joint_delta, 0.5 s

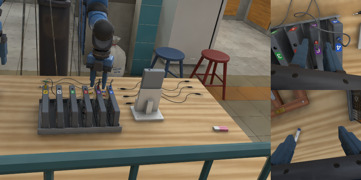R joints -11 33 80 0 -112 11, 606 -117 245, 0 0 -100, 0 100 0, 94. L joints 4 9 93 0 -102 -17, 487 248 118, -1 0 -100, 21 98 0, 34. Torso joints 802. Camera 1520 210 685, -86 16 -48, 10 98 14

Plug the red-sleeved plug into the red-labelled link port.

L499498486500517501466
